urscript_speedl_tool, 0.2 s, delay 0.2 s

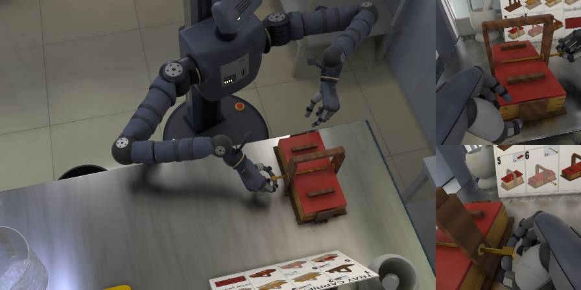R 210 1478 691, 77 62 18, 23 0 -97, 4, tips 17 32 106, 19 59 108, 6 44 74, -10 40 66, -22 39 60. L 343 1443 906, -47 82 -33, -37 16 92, 18, tips 15 -24 124, 15 -70 125, 6 -44 74, -10 -40 66, -21 -39 59. Base. Camera 2396, 1 87 49, 100 -1 0

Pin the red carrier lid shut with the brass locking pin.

speedl(in_tool([0.018, 0.000, 0.023, 0.00, 0.00, 0.00]), a=5) # right
rq_move(255) # right
set_thumb([0.004, 0.022, -0.009]) # right
set_index([0.004, -0.018, -0.012]) # right
set_middle([0.000, 0.002, -0.013]) # right
set_ring([-0.001, 0.003, -0.015]) # right
set_little([0.004, 0.000, -0.015]) # right
speedl(in_tool([0.000, 0.000, 0.000, 0.00, 0.00, 0.00]), a=5) # left
rq_move(208) # left
set_thumb([0.000, 0.000, 0.000]) # left
set_index([0.000, 0.000, 0.000]) # left
set_middle([0.000, 0.000, 0.000]) # left
set_ring([0.000, 0.000, 0.000]) # left
set_little([0.000, 0.000, 0.000]) # left
set_base([0.000, 0.000, 0.00])
